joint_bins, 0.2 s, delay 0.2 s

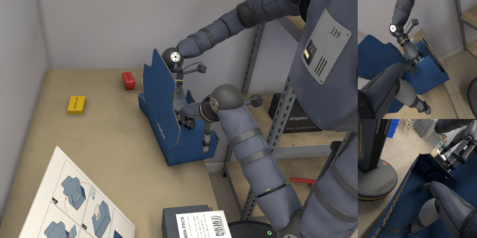R joints 18 58 -48 97 96 -60 -90, 368 -249 15, 6 4 -100, -22 98 3, 96, tips 16 -13 122, 24 106 124, 6 106 125, -10 40 67, -21 39 59. L joints 14 9 -54 119 21 -82 -9, 328 -86 120, 7 1 -100, -33 94 -1, 96, tips 16 12 123, 24 -106 124, 6 -105 125, -10 -40 66, -21 -39 59. Torso joints 792. Base. Camera 457 594 723, -9 -78 -63, -100 4 8

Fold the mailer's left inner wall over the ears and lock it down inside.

128 128 128 127 128 128 127 239 128 128 128 128 128 128 128 128 128 128 128 128 128 128 128 123 133 128 124 132 153 121 247 128 127 128 128 129 128 129 129 128 128 128 128 128 128 128 128 128 128 128
